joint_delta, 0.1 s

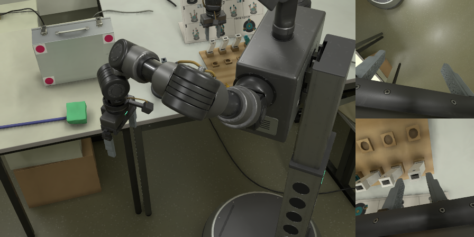R joints 84 62 -109 80 -66 1 156, 485 -548 120, 0 -1 -100, 74 67 0, 43. L joints -3 135 12 122 -67 41 137, 359 455 483, 0 0 -100, 0 100 0, 110. Torso joints 773. Base. Camera -198 1213 1494, 31 -63 -71, -91 -42 -3

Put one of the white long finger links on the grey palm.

R474490500474523509487500 B500500500
